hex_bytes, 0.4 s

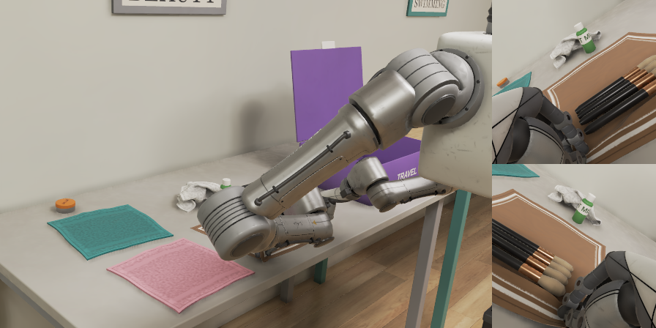R 247 652 1440, -10 100 -2, -70 -5 71, 0, tips 20 56 130, 28 58 136, 7 52 132, -11 51 131. L 97 652 1291, -2 99 14, 70 11 -71, 0, tips 18 -48 131, 26 -58 135, 7 -59 133, -11 -56 131. Base. Camera 667, 2 31 95, 100 -7 0

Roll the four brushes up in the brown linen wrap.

80680D7D1800800800FFF8008008008008008008008008008008008007F77F47CC800800800FFF8027F38027F98108027F780D80180080D800800800800
